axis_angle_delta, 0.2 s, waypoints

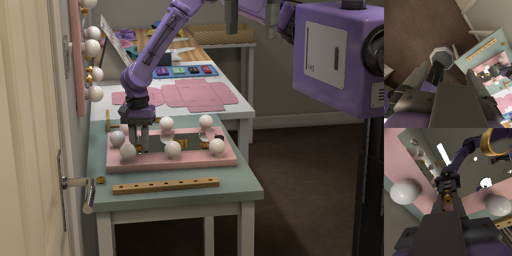R 552 -318 49, 0 0 -100, -86 50 0, 24. L 420 180 453, 0 0 -100, 46 -89 0, 94. Base. Camera 968 1364 662, -31 -90 -31, -94 33 -2

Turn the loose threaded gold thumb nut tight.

right position: 0.0 0.0 0.1; rotation: -0.03 0.03 -1.00 0.5; gripper: 0.0
left position: 0.0 0.0 0.0
base: 0.0 0.0 0.0
